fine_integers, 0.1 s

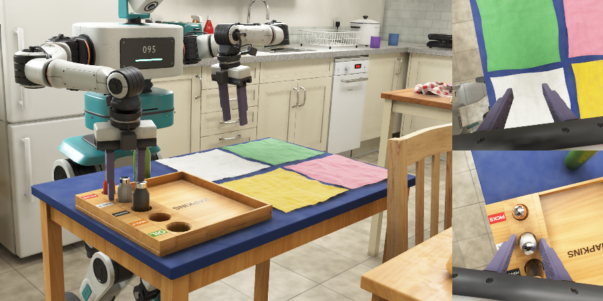R 552 -354 52, -12 6 -99, 37 93 1, 51. L 383 153 134, 1 17 -98, 100 -2 0, 64. Base. Camera 1566 -1006 480, -70 67 -26, 68 73 3
55235,-35423,5247,-5734,-29523,-471,5098,38312,15287,13385,-21574,-21068,-1895,6367,0,0,0

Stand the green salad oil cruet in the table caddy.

55235,-35424,6148,-5734,-29524,-473,5098,38307,15287,13380,-21574,-21066,-1893,6367,-10,0,0
